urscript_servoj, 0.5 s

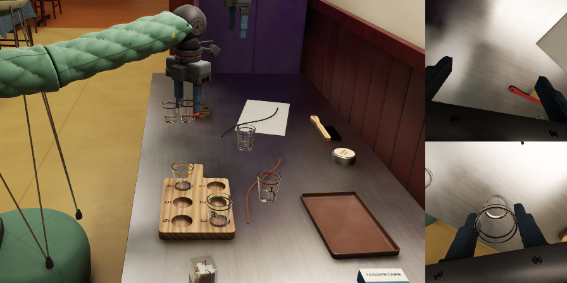R joints -4 53 -1 115 54 -100 -17, 571 -534 97, 1 0 -100, 61 -79 0, 47. L joints 67 8 -74 79 -115 97 -114, 816 -164 207, 0 0 -100, 0 -100 0, 110. Torso joints 871. Camera 338 -1608 516, 25 87 -43, 97 -26 3
servoj([-0.0654, 0.9221, -0.0129, 2.0031, 0.9346, -1.7421, -0.3051]) # right
rq_move(147) # right
servoj([1.1753, 0.1362, -1.2836, 1.3747, -2.0087, 1.6993, -1.9903]) # left
rq_move(0) # left
set_torso([0.871])

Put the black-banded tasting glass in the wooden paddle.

servoj([-0.2415, 1.0601, 0.1929, 1.9466, 1.0733, -1.6665, -0.4143]) # right
rq_move(169) # right
servoj([1.1754, 0.1368, -1.2832, 1.3744, -2.0082, 1.6991, -1.9911]) # left
